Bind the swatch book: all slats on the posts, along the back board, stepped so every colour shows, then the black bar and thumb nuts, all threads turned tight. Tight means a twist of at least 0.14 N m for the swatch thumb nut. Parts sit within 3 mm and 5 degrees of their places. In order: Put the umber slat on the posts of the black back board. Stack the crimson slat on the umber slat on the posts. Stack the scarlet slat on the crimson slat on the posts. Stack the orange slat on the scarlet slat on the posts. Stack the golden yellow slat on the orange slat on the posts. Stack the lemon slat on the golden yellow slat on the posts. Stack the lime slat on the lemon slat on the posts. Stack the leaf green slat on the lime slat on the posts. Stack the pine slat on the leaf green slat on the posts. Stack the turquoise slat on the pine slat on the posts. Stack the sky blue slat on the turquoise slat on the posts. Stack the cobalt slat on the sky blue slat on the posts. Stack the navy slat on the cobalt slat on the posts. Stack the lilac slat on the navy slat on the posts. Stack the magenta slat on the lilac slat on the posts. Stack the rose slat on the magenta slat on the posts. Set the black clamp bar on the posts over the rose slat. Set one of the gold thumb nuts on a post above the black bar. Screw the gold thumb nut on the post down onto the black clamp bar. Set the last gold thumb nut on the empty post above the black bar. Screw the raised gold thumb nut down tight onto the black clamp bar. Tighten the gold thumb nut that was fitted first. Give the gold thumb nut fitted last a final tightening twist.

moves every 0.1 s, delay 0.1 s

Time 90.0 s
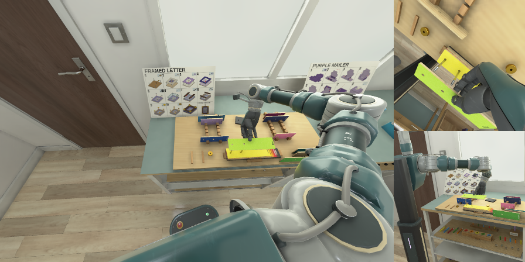C556 R562634330498517402483597517000t516540624i522555626m504553625r487550622l473551609e597564306 E482556

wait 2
R499499499500500500500
hold
R499500499
R499504500500501500500
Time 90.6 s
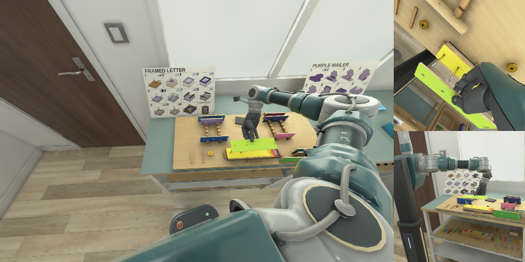C556 R563634330501515401483597514000t516540624i522555626m504553625r487550622l473551609e596565307 E482556

R499508501
R499511501500502501500
R499512500
R500511499501501500500
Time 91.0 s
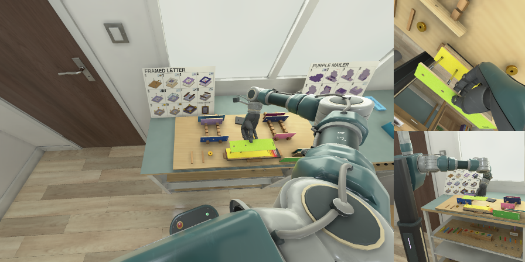C556 R563637330499514401483597514000t516540624i522555626m504553625r487550622l473551609e594567308 E482556

R500510499502500500500
R499508499503500500500t499515494r501497499
R499506499
R499503498
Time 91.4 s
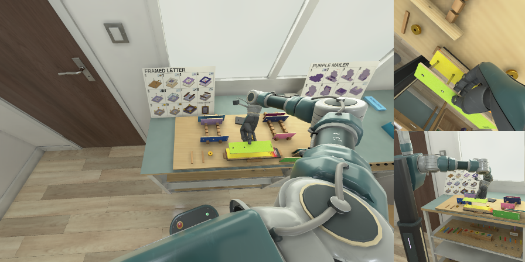C556 R563642331499517401482597517000t515540624i522555626m504553625r487550622l473551609e594568308 E482556

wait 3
R500499499
hold
R499501499502500500500
R499504498505500500500
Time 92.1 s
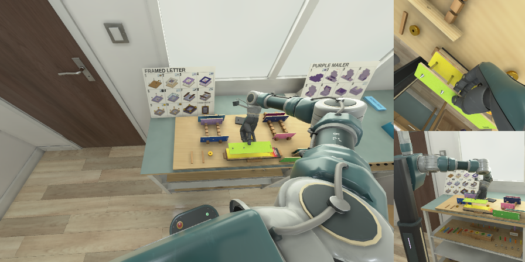C556 R563643330499517402482597517000t515540624i522555626m504553625r488550622l473551609e594569308 E482556

R500508498508500500500
R500511498510500501500
R499511498510500501500
R499509498508500500500t499511496i499492497m500498499
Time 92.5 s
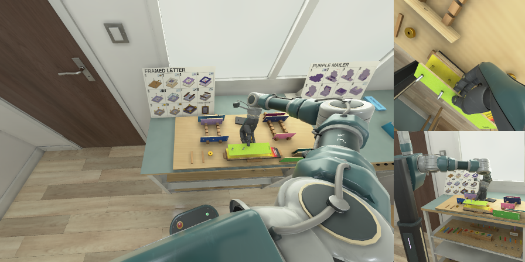C556 R563647330499527404482595527000t515540624i522555625m504553625r488550622l473551609e596568306 E482556

R499505498t500504499i500497499m500499500r500499500
Rt500499500i500501500m500501500r500501500
Rt500499500i500502500m500502500r500502500l500502500
Rt500499500i500502500m500502500r500502500l500503500
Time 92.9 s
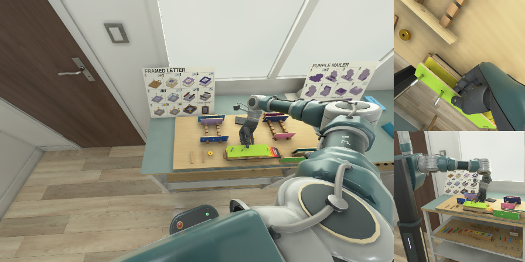C556 R563650330499534406482592533001t516538625i522555626m504553625r488550622l473551609e598568304 E482556

R500499499t500498500i500502500m500503500r500503500l500503500
Ri500502500m500503500r500503500l500503500
Ri500502500
hold
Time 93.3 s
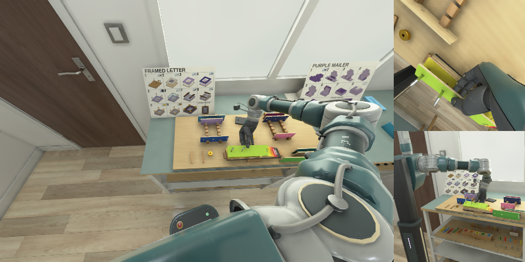C556 R563650330499534406482592533006t515536625i522558626m504556625r488553622l473554609e598568304 E482556

hold
hold
hold
hold
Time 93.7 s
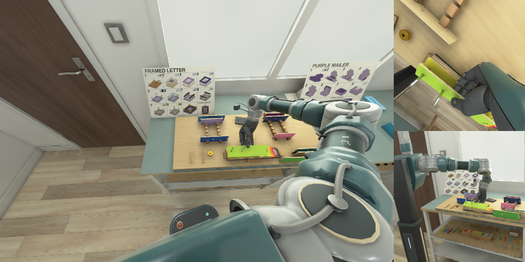C556 R563650330499534406482592533008t515536625i522560626m504557625r488554622l473555609e598568304 E482556

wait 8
R499499503
R499496508501500500500
R498486512505500500500m500501500l500501500
R501475511510501500500
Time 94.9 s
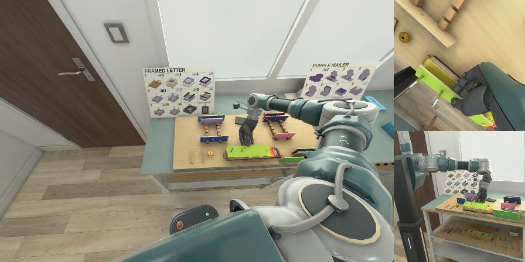C556 R563649333499535406481592534008t515536625i522560626m504557625r488554622l473556609e597568305 E482556

R508465505517501500500t500499500i500499500r500503500l500503500
R517462496523501499500r500505500l500505500
R530473488526501500500i499499500
R540488483527501501500
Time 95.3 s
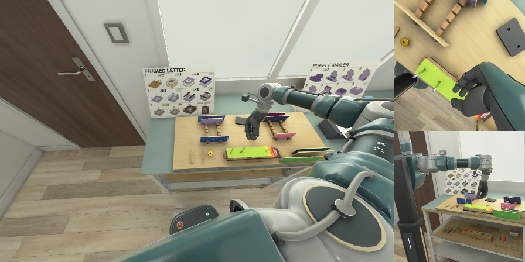C556 R568636335498559420482579559009t515535625i522559626m504558625r488558622l473560609e607559295 E482556

R546496481527501501500r500501499
R547497481527501501500e522477430
R547497480527501501500
R546498479528501501500
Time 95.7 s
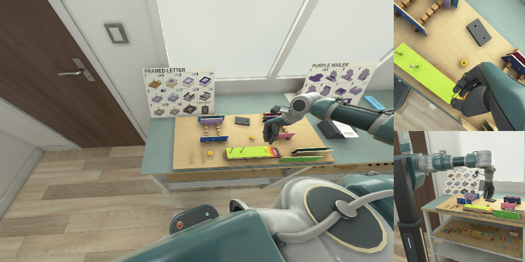C556 R588635329496586449482549585008t515535625i521559626m504558625r488560621l473561609e620548267 E482556

R547499479528501501500
R547498480527501502500e496498435
R547498481527501503500e491520432
R547499482528501502500
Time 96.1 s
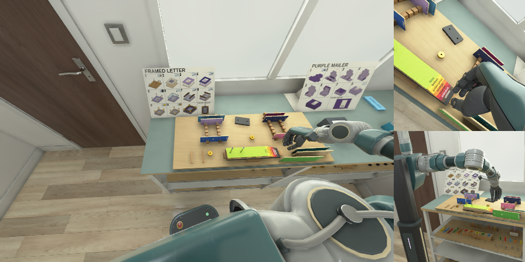C555 R608634322494599487483511598008t515535625i521559626m504558625r488560621l473561609e621543238 E482556

R545502484527501501500e480557441
R539507486524500501500
R529517489519500501500
R520524493514500501500
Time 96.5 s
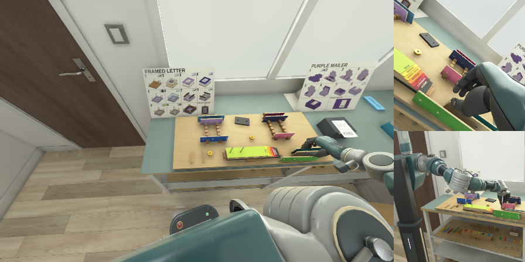C555 R627637317491597524485475596008t515535625i521559626m504558625r488560621l473561609e612565213 E482556

R512521497508499500500
R507515499504499500500
R503506500502500500500
R500501500
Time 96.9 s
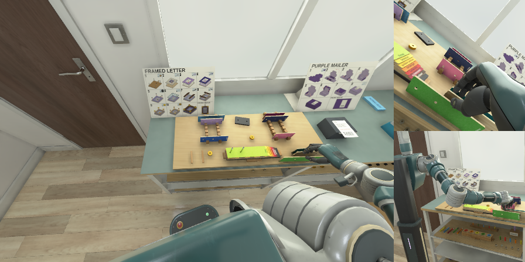C555 R632645315490593535485464592008t515535625i521559626m504558625r488560621l473561609e605584210 E482556

R499499500
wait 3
R499499502
R498499503
hold
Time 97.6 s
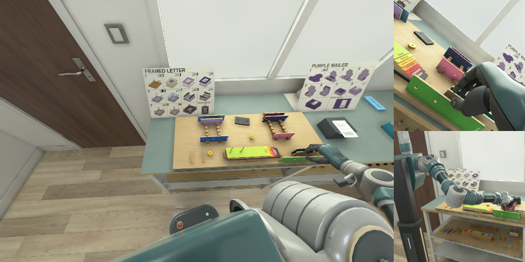C555 R632645315490593535485464592008t515535625i521559626m504558625r488560621l473561609e604585210 E482556

hold
hold
R500501499500500499500
R500504498500501499500
R500507498
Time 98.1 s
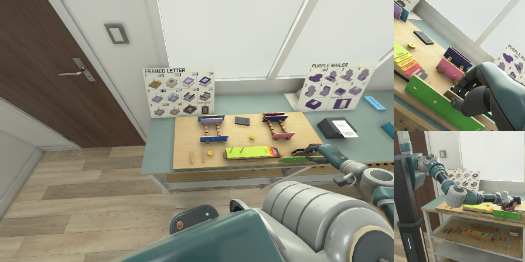C555 R632646315491593535485464592008t515535625i521559626m504558625r488560621l473561609e604585210 E482556

R500508499500501500500
R500510500
R499511500
R499509500
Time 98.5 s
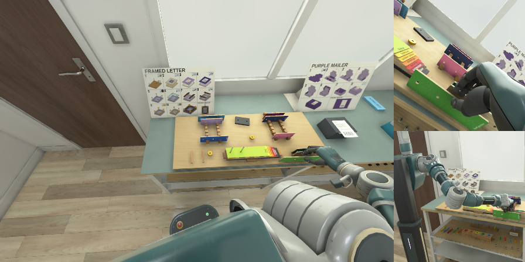C555 R633650315491593535486464592008t515535625i521559626m504558625r488560621l473561609e603587210 E482556

R499506500
hold
hold
Rt500504500i500496500m500498501r500498500l500498500
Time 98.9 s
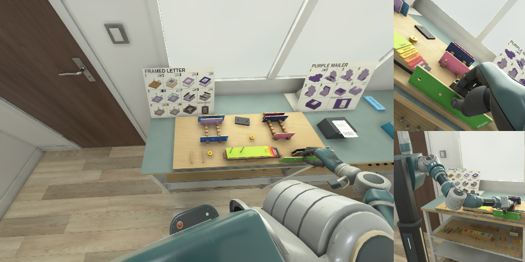C555 R633652315491593535486464592008t515535625i521559626m504558625r488560621l473561609e602589211 E482556

R498500501t500506500i500494500m500496501r500496500l500496500
Rt500506500i500493500m500495500r500496500l500496500
Rt500502499i500497499r500495500l500495500
Rt500507497i500494497r500493500l500493500
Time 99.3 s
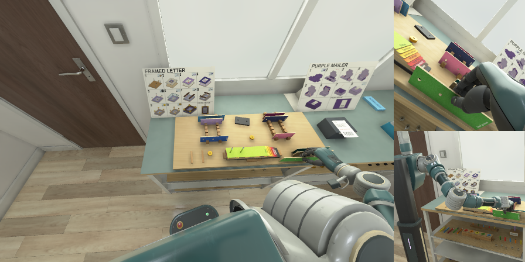C555 R633652315491593535486464592002t515538625i521556627m504554626r488556621l472557609e602589211 E482556

Rt501513495i499492496m500498498
Rt502519493i499494497m500498498
Ri500495497
Ri500495497
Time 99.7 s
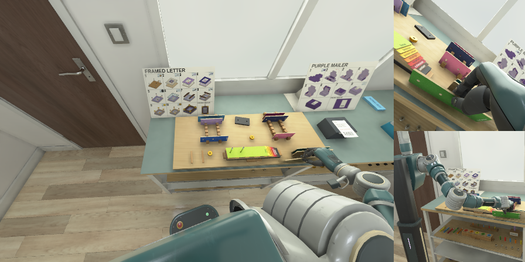C555 R633652315491593535486464592000t515537625i520551626m504553624r487551622l472551609e602589211 E482556

R499499500i500495497
Ri500495497
R499499500i500495497r501497499
R499495500t502518494i499495497
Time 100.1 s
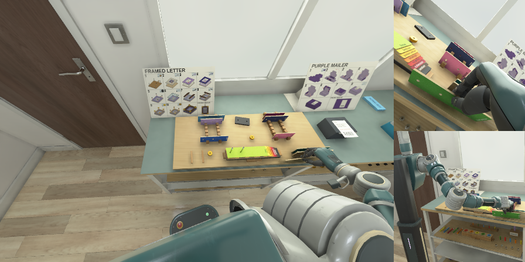C555 R633652315491593535486464592000t515538625i521551626m504553624r487551622l472551609e602589211 E482556

R499491501
R498486501497500499500
R498482501494500498500
R499481502490499498500
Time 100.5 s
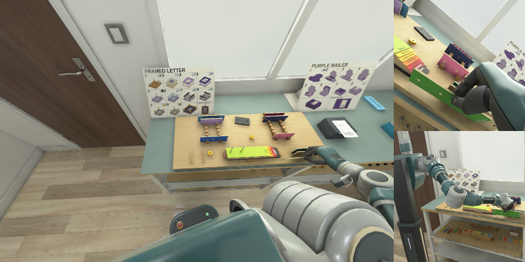C555 R633648315492594532486467593000t515538625i520551626m504553624r488551622l472551609e604586210 E482556

R499482502486498498500e525452515
R498479503485498498500
R497475502487498498500
R497465501492499498500
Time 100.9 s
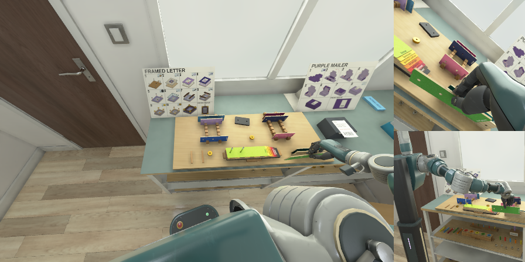C555 R633639315494599514483485597000t515538625i520552626m504553624r488551622l472551609e613567214 E482556

R497458500496500499500
R498462500
R499473500499500500500
R499486501
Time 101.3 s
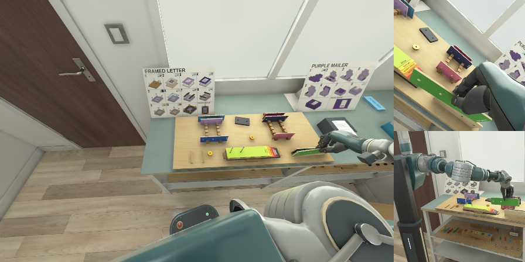C555 R632623315496600508482491598000t515538625i520552626m504553624r488551622l472551609e615553215 E482556

R499495501
Rt503518493i500495497m501500500r500497498
hold
hold
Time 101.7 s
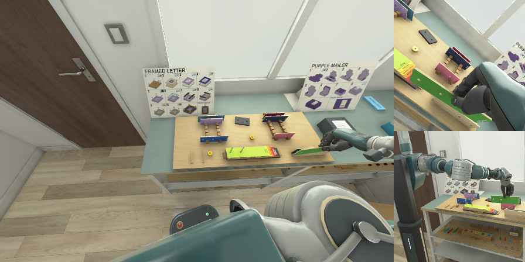C555 R632621315496600508482491598000t515538625i521552626m504553624r488551622l472551609e615551215 E482556

B499497500
B497492500
B494486500
B492480500
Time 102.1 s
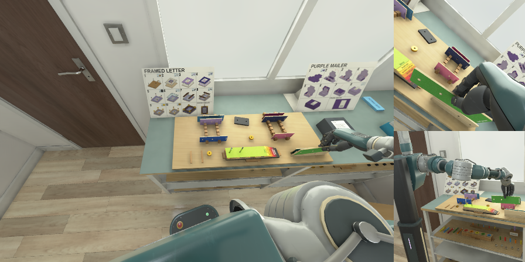C555 R633621315496600508482491598000t515538625i521552626m505553624r487551621l472551609e615552215 E482556

B490475500
B488471500
B486467500
B485463500
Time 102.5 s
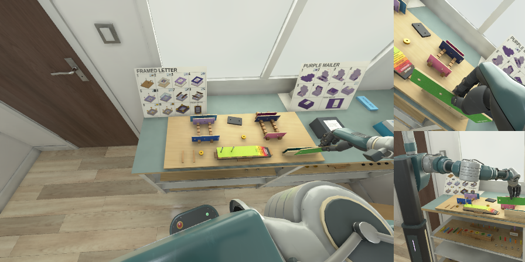C555 R633621315495600508482491598000t515538625i521552626m505553624r487551621l472551609e613552215 E482556

B483459499
B482457499
B481455500
B481454500
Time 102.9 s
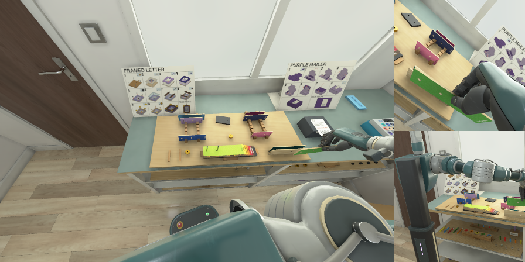C555 R633621315495600508482491598000t515538625i521552626m505553624r487551621l472551609e612552215 E482556

B481454500
B481454500
B482455500
B482456499
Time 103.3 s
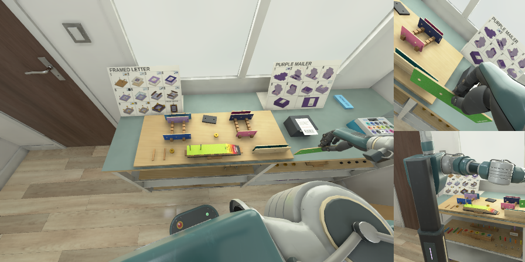C555 R632621315495600508482491598000t515538625i521552626m505553624r487551621l472551609e612552215 E482556

B483458499
B484461500
B485464500
B487469500
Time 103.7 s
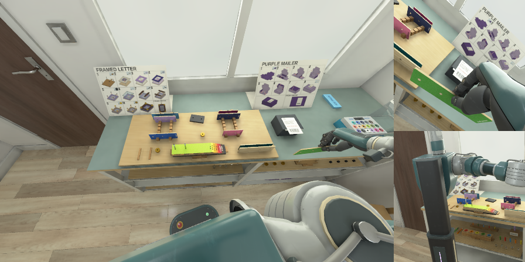C555 R632621315495600508482491598000t515538625i521552626m505553624r487551621l472551609e612551215 E482556

B489473500
B491478500
B493483500
B495489500
